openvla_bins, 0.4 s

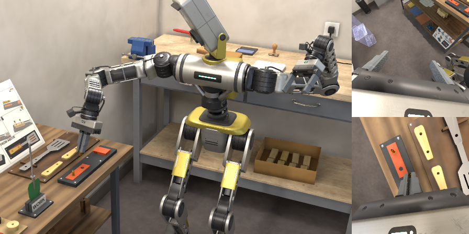R -362 122 1844, -24 97 8, -84 -25 49, 7. L 437 -101 1762, -54 82 -20, -43 -7 90, 110. Base. Camera 960, 3 -91 -41

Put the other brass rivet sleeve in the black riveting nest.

136 157 112 127 120 125 0 128 128 128 128 128 128 255 128 128 128
